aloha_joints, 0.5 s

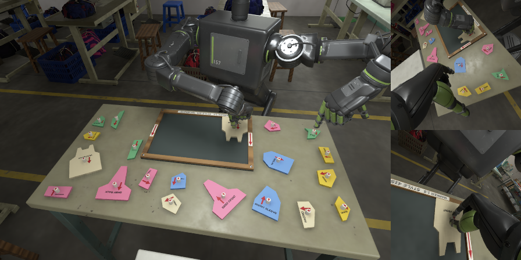R joints 86 -10 -93 81 -54 89 87, 252 129 32, -6 0 -100, -100 -4 6, 1, tips 15 35 125, 16 57 126, 7 45 65, -10 42 58, -22 41 52. L joints 43 105 -21 110 122 -96 -43, 273 440 202, -20 28 -94, -45 82 34, 72, tips 15 12 123, 15 -106 124, 6 -44 74, -10 -40 66, -22 -39 60. Torso joints 304. Base. Camera 867 366 608, -60 -42 -69, -55 84 -3
[0.744, 1.830, -0.365, 1.915, 2.136, -1.684, -0.745, 0.75, 0.015, 0.012, 0.123, 0.015, -0.106, 0.124, 0.006, -0.044, 0.074, -0.010, -0.040, 0.066, -0.022, -0.039, 0.060, 1.496, -0.167, -1.625, 1.409, -0.936, 1.550, 1.510, 0.01, 0.015, 0.035, 0.125, 0.016, 0.057, 0.126, 0.007, 0.045, 0.065, -0.010, 0.042, 0.058, -0.022, 0.041, 0.052, 0.304, 0.000, 0.000, 0.000]

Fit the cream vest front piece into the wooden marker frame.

[0.943, 1.774, -0.734, 1.851, 2.245, -1.794, -1.387, 0.75, 0.015, 0.012, 0.123, 0.016, -0.106, 0.124, 0.006, -0.044, 0.074, -0.010, -0.040, 0.066, -0.021, -0.039, 0.060, 1.494, -0.168, -1.626, 1.408, -0.937, 1.549, 1.509, 0.00, 0.016, 0.044, 0.122, 0.017, 0.049, 0.123, 0.007, 0.045, 0.065, -0.011, 0.042, 0.057, -0.021, 0.041, 0.052, 0.305, 0.000, 0.000, 0.000]
